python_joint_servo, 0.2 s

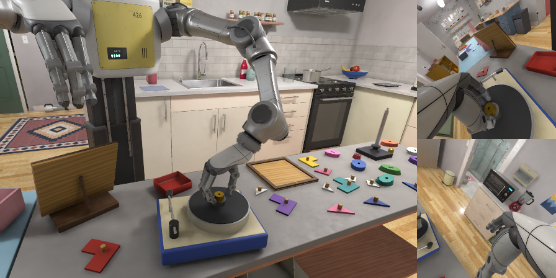R joints 56 77 -35 110 -111 79 -136, 608 -321 423, 0 0 -100, 100 0 0, 104, tips 9 -10 133, 25 112 135, 7 113 135, -11 113 131. L joints 84 22 -127 54 -3 49 65, 652 -18 123, 0 0 -100, 38 92 0, 34, tips 14 -25 134, 24 -75 135, 6 -76 135, -11 -76 131. Torso joints 847. Camera 1049 -419 504, -69 62 -37, 66 75 3
right.servo_j([0.972, 1.349, -0.616, 1.919, -1.941, 1.378, -2.381])
right.gripper.move(0.104)
right.move_thumb(0.009, -0.010, 0.133)
right.move_index(0.025, 0.112, 0.135)
right.move_middle(0.007, 0.113, 0.135)
right.move_ring(-0.011, 0.113, 0.131)
left.servo_j([1.460, 0.383, -2.217, 0.938, -0.047, 0.853, 1.140])
left.gripper.move(0.034)
left.move_thumb(0.014, -0.025, 0.134)
left.move_index(0.024, -0.075, 0.135)
left.move_middle(0.006, -0.076, 0.135)
left.move_ring(-0.011, -0.076, 0.131)
torso.move(0.847)

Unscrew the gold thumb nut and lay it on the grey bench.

left.servo_j([1.459, 0.380, -2.218, 0.933, -0.046, 0.855, 1.140])
